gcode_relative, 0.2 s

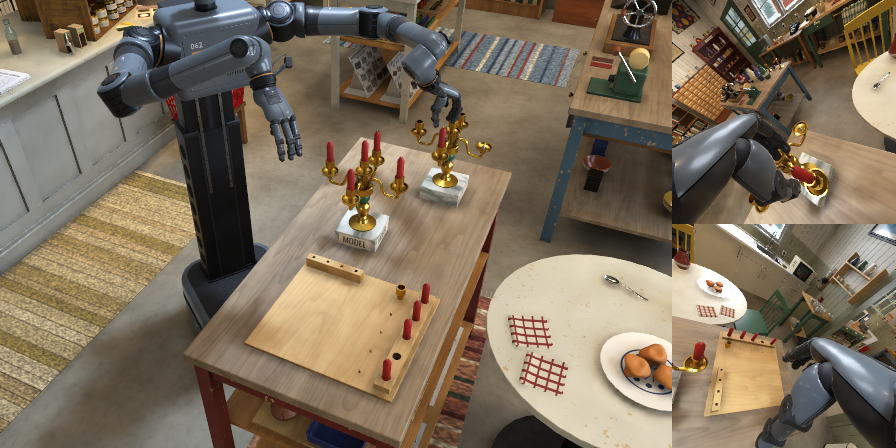R 607 -26 423, 0 0 -100, 100 0 0, 96, tips 17 -13 122, 29 106 123, 6 107 125, -18 107 121. L 598 488 334, -2 0 -100, 4 -100 0, 38, tips 17 -19 124, 26 -74 125, 6 -74 125, -13 -40 67. Base. Camera 1781 -551 1205, -67 39 -63, 50 87 0

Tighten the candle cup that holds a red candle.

T2 G91 G1 X0.1 Y0.8 Z-23.4 A0.0 B0.0 C0.0 S29.8
T2 M100 (thumb) 0.0 -3.0 -0.9
T2 M100 (index) -0.2 1.7 -0.5
T2 M100 (middle) 0.0 1.1 -0.5
